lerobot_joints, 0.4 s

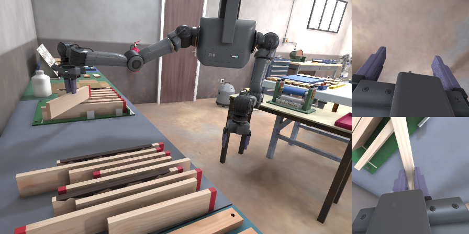R joints 38 50 25 42 61 -110 69, 341 -804 188, 0 0 -100, 1 100 0, 17. L joints 11 -6 -23 91 -3 -104 27, 460 53 26, 0 0 -100, 0 -100 0, 94. Torso joints 542. Base. Camera 1372 -202 489, -93 -4 -35, -7 99 7
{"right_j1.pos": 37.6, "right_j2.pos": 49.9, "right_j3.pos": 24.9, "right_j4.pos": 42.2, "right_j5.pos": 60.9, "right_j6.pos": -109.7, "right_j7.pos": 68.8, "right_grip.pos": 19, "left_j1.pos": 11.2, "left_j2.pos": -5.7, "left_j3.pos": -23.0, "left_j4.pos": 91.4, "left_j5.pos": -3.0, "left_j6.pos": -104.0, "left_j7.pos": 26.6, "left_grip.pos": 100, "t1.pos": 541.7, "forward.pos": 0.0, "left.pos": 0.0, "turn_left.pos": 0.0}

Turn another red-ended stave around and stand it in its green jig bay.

{"right_j1.pos": 35.0, "right_j2.pos": 54.1, "right_j3.pos": 28.8, "right_j4.pos": 38.2, "right_j5.pos": 66.5, "right_j6.pos": -109.3, "right_j7.pos": 74.4, "right_grip.pos": 0, "left_j1.pos": 11.3, "left_j2.pos": -5.7, "left_j3.pos": -23.1, "left_j4.pos": 91.4, "left_j5.pos": -3.0, "left_j6.pos": -104.0, "left_j7.pos": 26.7, "left_grip.pos": 100, "t1.pos": 541.8, "forward.pos": -0.2, "left.pos": -0.1, "turn_left.pos": 0.0}
